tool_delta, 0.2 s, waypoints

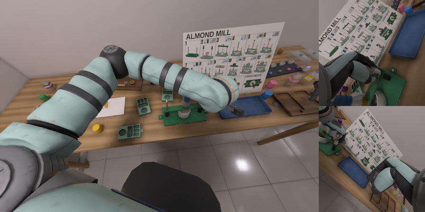R 385 239 166, 0 100 -2, -11 2 99, 0, tips 18 37 68, 14 41 104, 5 37 62. L 166 376 260, 1 100 5, -32 5 -95, 13, tips 13 -27 104, 20 -53 105, 5 -52 105. Base. Head 17 46. Camera 471, -5 83 55, 100 6 0

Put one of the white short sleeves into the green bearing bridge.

R500500500t500501500i500501500m500500500 L500500501500500500502t499502500i500499500m500498500 B500500500
